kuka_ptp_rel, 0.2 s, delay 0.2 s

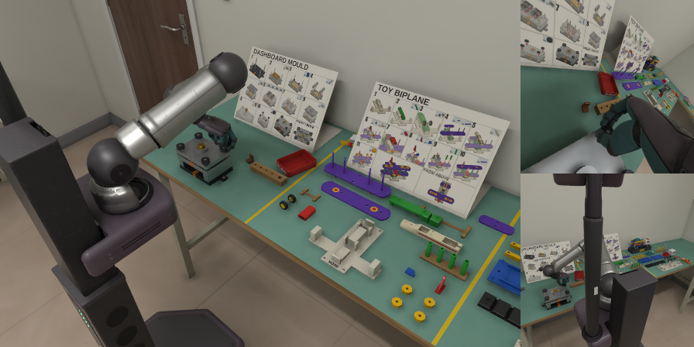R joints 12 70 63 106 77 -91 -35, 496 146 103, 3 -3 -100, 62 -78 5, 11, tips 24 37 122, 23 59 124, 6 67 125, -10 43 56, -22 42 51. Torso joints 750. Base. Camera -232 -829 941, 52 58 -63, 69 -72 -8

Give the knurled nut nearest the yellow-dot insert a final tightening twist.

PTP_REL {A1 0.77, A2 -0.56, A3 -0.15, A4 1.22, A5 -1.36, A6 1.50, A7 -1.71}
GRIP(25.6)
SET_thumb({thumb_x -0.9, thumb_y -6.9, thumb_z 0.4})
SET_index({index_x 0.4, index_y 4.9, index_z 0.3})
SET_middle({middle_x 0.8, middle_y 6.6, middle_z 0.3})
